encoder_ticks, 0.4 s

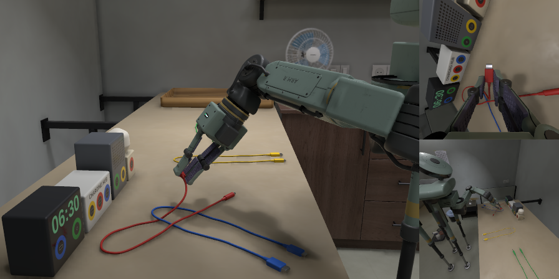R joints -80 101 72 139 105 80 -1, 671 58 78, 61 8 -78, -69 -41 -59, 16. Torso joints 562. Base. Camera 561 814 354, 8 -96 -26, -100 -8 0
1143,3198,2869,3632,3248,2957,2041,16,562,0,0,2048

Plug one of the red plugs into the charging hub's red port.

1123,3109,2877,3582,3320,2950,1766,0,562,0,0,2048
